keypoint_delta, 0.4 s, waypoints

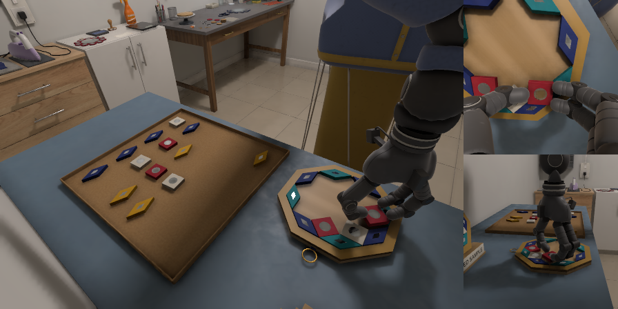R 265 427 308, 0 100 0, 99 0 14, 33, tips 0 -29 159, 15 27 160, -15 27 160. Camera 461, -3 64 77, 100 5 0

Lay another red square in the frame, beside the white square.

R499506499514501503485501498t500504498i500496498m500496499
